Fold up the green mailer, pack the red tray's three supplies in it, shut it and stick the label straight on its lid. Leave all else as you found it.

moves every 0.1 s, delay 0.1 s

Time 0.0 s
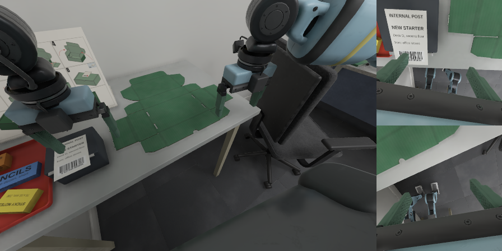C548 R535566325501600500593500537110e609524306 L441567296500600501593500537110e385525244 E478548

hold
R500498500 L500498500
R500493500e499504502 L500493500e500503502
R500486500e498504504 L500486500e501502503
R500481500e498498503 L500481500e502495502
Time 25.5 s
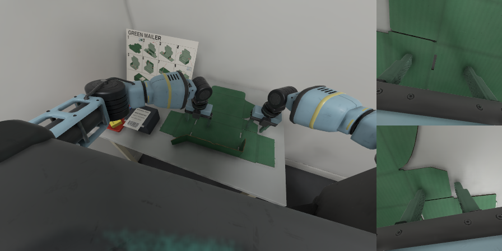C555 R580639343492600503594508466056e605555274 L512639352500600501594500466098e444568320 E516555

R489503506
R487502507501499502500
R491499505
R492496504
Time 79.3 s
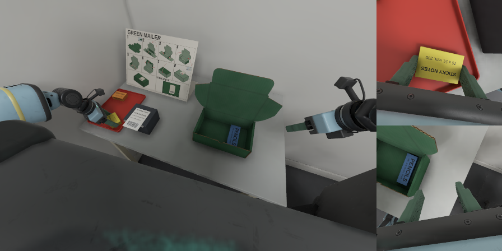C555 R589592313490590542597499524060e637528226 L405637354529593524563500422075e363549278 E516555

L500489500
L500472501
L502457500
L508455500500499500500
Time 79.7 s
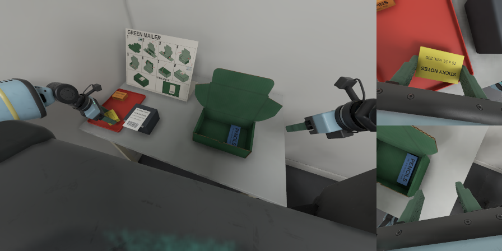C555 R589592313490590542597499524060e637528226 L405628354529593524563500422075e362548276 E516555

L518462499500498500500
L535475498500496500500
L549487497500495500500
L559494496500494500500
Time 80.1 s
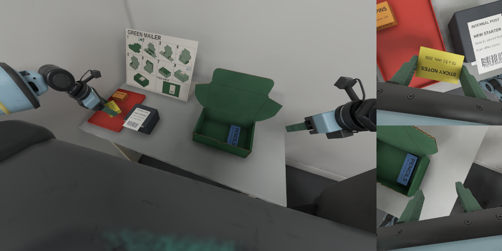C555 R589592313490590542597499524060e637528227 L416615353528593525566500425075e361545275 E516555

L563498495500493500500
L565500495500492500500e523506535
L565500495500492499500e528505538
L566499496500492499500
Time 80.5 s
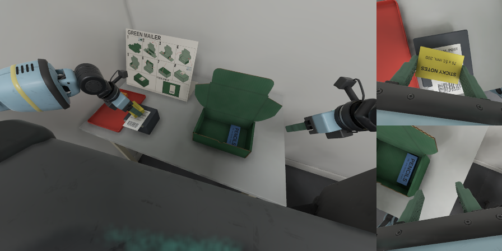C555 R589592313490590542597499524060e637529227 L443614352525593528574501433075e368548287 E516555

L565501494499492500500
L565498495500493500500
L564499495500493500500e548508536
L564499495500492499500e554506534
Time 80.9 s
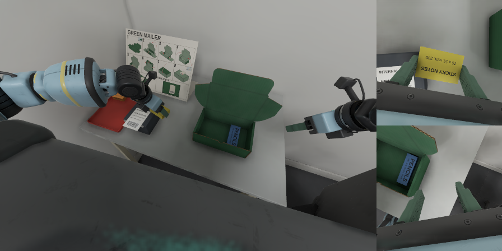C555 R589592313490590542597499524060e637528227 L471613349522593530581500441075e385552304 E516555

L565499495500492499500e558506530
L565500494500492500500e562508525
L565499495500492500500e565506519
L564500494500493500500e566506514
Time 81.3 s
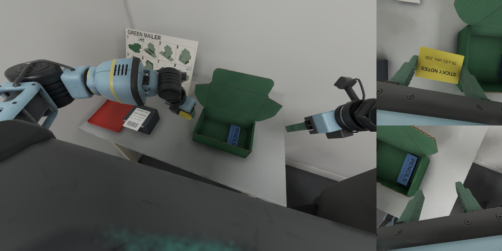C555 R589592313490590542597499524060e637528227 L500613347518593533587500452075e410555318 E516555

L564499494500493500500e567505508
L564500494500493500500e567504502
L560499495501493499500e563502497
L536501496
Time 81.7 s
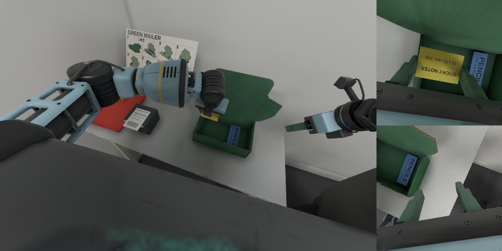C555 R589592313490590542597499524060e637528227 L528613345514593534592500462075e439557322 E516555

L512500499
hold
hold
L499500500500500500500
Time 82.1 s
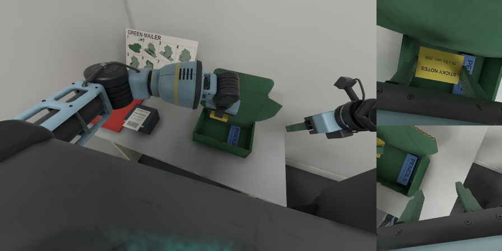C555 R590592313490590542597499524060e637528227 L534613344514593535593500464075e449557321 E516555

hold
L499511500
L498530499
L498544498
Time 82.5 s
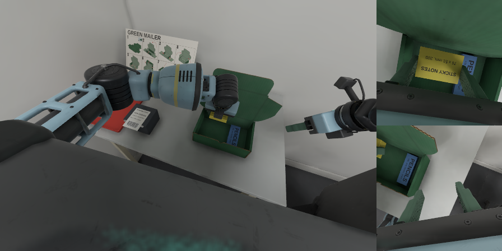C555 R589592313490590542597499524060e637528227 L533617344514593535593500464075e449558321 E516555

L499544498500499500500e504521493
L499537499e504516494
L500527499
L500517499500500500512
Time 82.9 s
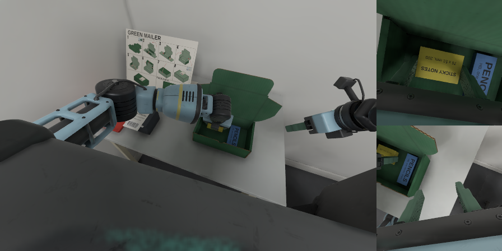C555 R589592313490590542597499524060e637529227 L533636344513593535594500465075e450569317 E516555

L500506500
hold
hold
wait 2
L500479500
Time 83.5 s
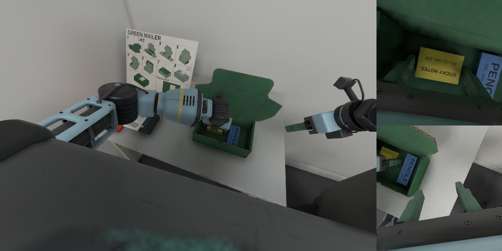C555 R589592313490590542597499524060e637528227 L533637344513593535594500465087e451570317 E516555

L500458500
L500449501e495473509
L497454501e494473508
L486462506
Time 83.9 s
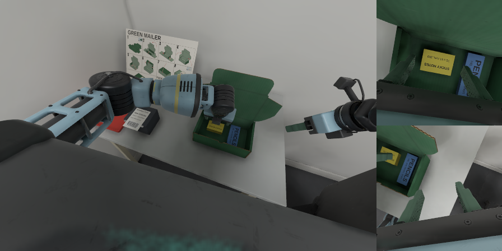C555 R589592313490590542597499524060e637528227 L533620344513593535594500465087e449563320 E516555

L472474510
L456488515
L446496519500499500500
L441500520e446495497
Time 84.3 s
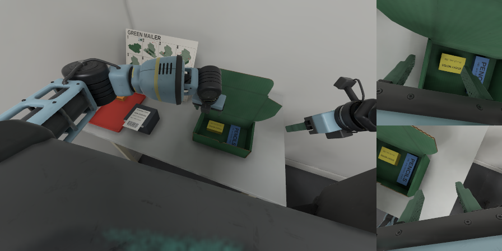C555 R589592313490590542597499524060e637529227 L518611349513593535594500465087e437556322 E516555

L441500520e447493493
L441500520500499500500e449494490
L441500520
L441501520
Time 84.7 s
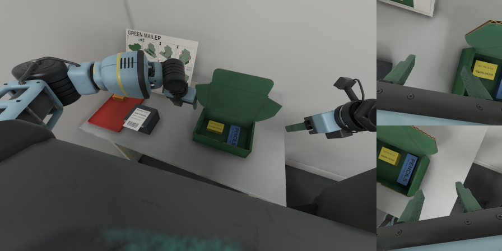C555 R589592313490590542597499524060e637528227 L492611357513593536594500466087e414554319 E516555

L441499520500499500500
L441500520e461493480
L441500520500499501500
L441500520500499501500
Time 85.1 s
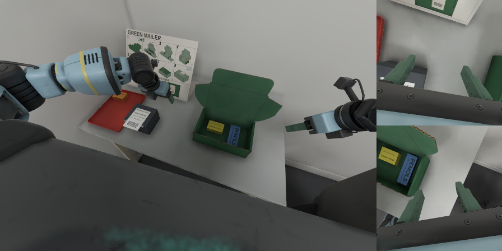C555 R590592313490590542597499524060e637529227 L464611368512592536594500467087e391552309 E516555

L441501519
L441499520500499500500
L441499520500498500500
L441500520e482495484
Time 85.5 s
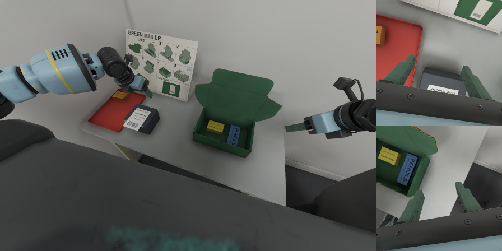C555 R590593313490590542597499524060e637529227 L441611375512593536595500468087e381551302 E516555

L441501520e486494487
L440501521
L439503521500499500500
L442510519
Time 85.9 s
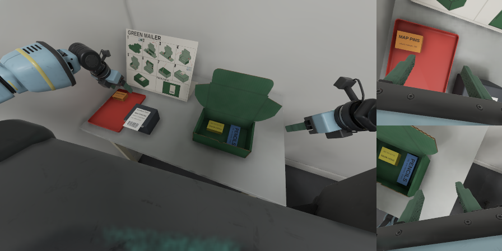C555 R590592313490590542597499524060e637529227 L415611384512593536595500469087e375549296 E516555

L450514516500499501500
L470510510
hold
hold
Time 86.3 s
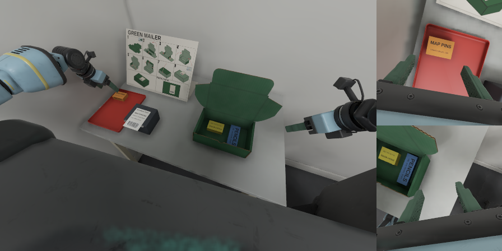C555 R590593313490590542597499524060e637529227 L397615389511593535596500470087e375551295 E516555

hold
L503517508500500500496
L505533516
L506537518e523515519
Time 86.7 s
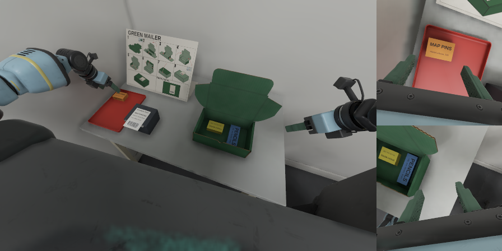C555 R590592313490590542597499524060e637529227 L398620392511593535595500470087e377553297 E516555

L505531516e522513516
L504524511501500500497e518512512
L503520507
L504513503
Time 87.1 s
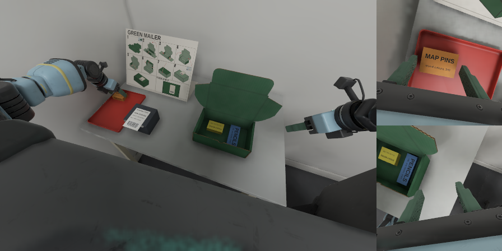C555 R589592313490590542597499524060e637529227 L400632398511593536595500470080e386559304 E516555

L507506500
L506505498
L504508498
L502507499
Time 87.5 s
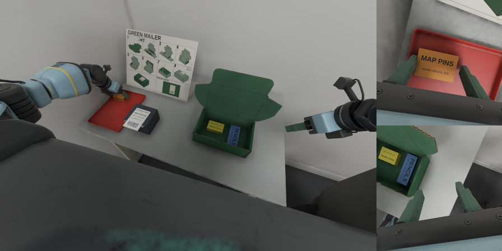C555 R589592313490590542597499524060e637529227 L402636398511593536596500470080e388561305 E516555

hold
hold
L500499500500500500496
hold
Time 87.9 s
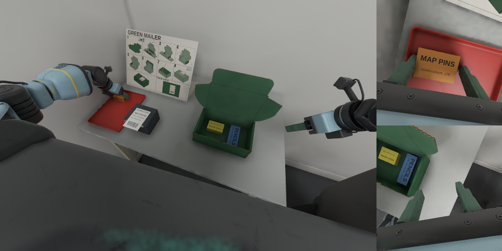C555 R589592313490590542597499524060e637529227 L403637398511593536595500470076e389562305 E516555

L499500500500500500496
L499500500
L500500500500500500496
hold
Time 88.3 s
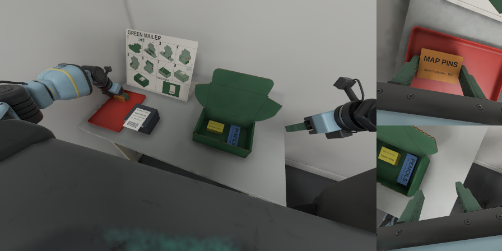C555 R589592313490590542597499524060e637528227 L403637398511593536595500470069e389562305 E516555

L500500500500500500497
hold
L500500500500500500497
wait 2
L500496500
L500489500
L500472501
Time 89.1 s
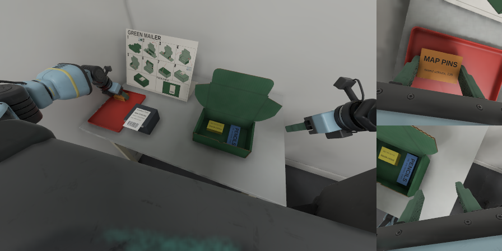C555 R590592313490590542597499524060e637529227 L403636398511593536595500470069e388561305 E516555

L502458500
L507455496
L516462491
L530475484500501500500e489485494
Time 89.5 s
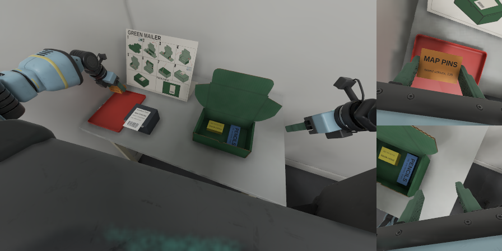C555 R590592313490590542597499524060e637529227 L406618396511593536595500470069e382553302 E516555

L542486478
L550494473
L555498470
L557500469500501500500
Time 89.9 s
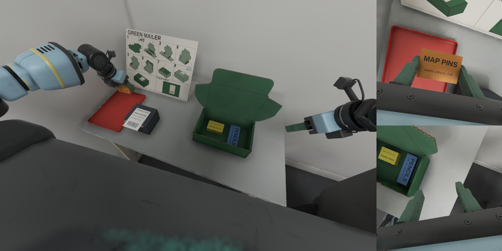C555 R589592313490590542597499524060e637528227 L424614386511593536595501470069e380550300 E516555

L558500469e508500507
L558500469499501499500e513499511
L557499470499501499500e517501514
L557500469e521504516
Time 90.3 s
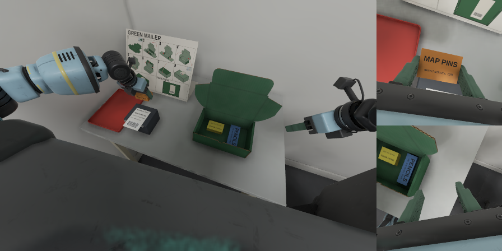C555 R590592313490590542597499524060e637529227 L452614371512593536595500468069e385551305 E516555

L557500469500501500500e525505517
L557498469e529505518
L557499469500501500500e534505519
L557501469499501500500e538506519
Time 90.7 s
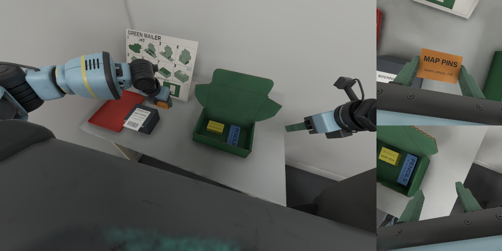C555 R590592313490590542597499524060e637528227 L473613359512593536595500467069e394552311 E516555

L557499470499501499500e542505518
L557500469e546506516
L557499469500501500500e550506514
L557499469e553506511
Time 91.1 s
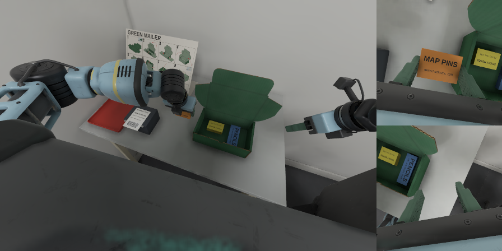C555 R590592313490590542597499524060e637528227 L502613344513593535594500466069e418556320 E516555

L557500469500501500500e555506507
L556500469e556505503
L551500472500501500500e552504499
L532500482
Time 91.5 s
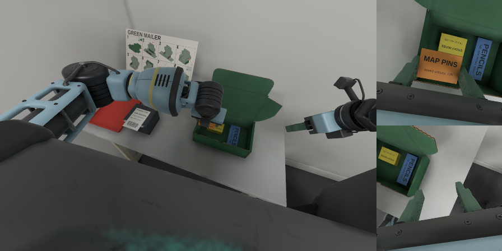C555 R589592313490590542597499524060e637528227 L523613332513593535594500465069e436557322 E516555

L511500494500501499500
hold
hold
hold
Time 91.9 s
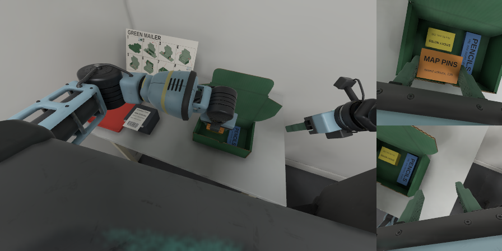C555 R590592313490590542597499524060e637528227 L528613329514593535593500464069e445558321 E516555

hold
L500520501
L500539503
L499547503e503522494
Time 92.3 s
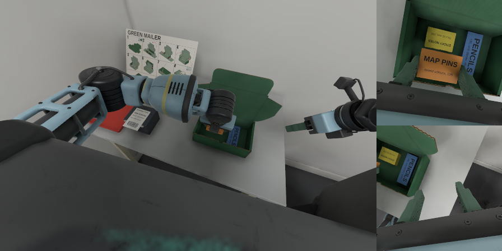C555 R589592313490590542597499524060e637529227 L528622330514593535593500464069e445563320 E516555

L500541503
L500532501
L500522499500500500512
L500511499
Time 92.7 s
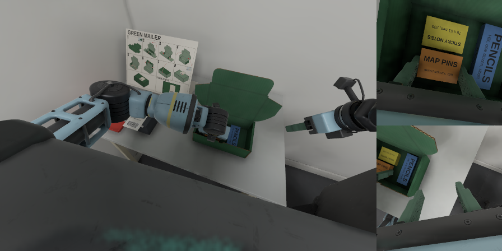C555 R589592313490590542597499524060e637528227 L528635331514593535593500464069e445569318 E516555

hold
hold
hold
hold
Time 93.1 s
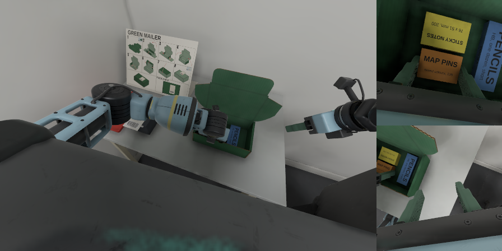C555 R589592313490590542597499524060e637528227 L528637331514593535593500464075e446571318 E516555

hold
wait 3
L500478501
L500455501e497476508
L499446501e497470509
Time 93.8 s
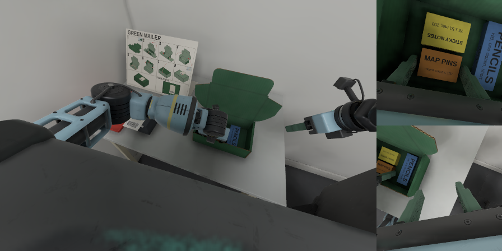C555 R589592313490590542597499524060e637529227 L528634331513593535593500464081e445569318 E516555

L496450502500501500460e494472508
L487458508500506500460
L477466514501511500460
L467473519501514499470
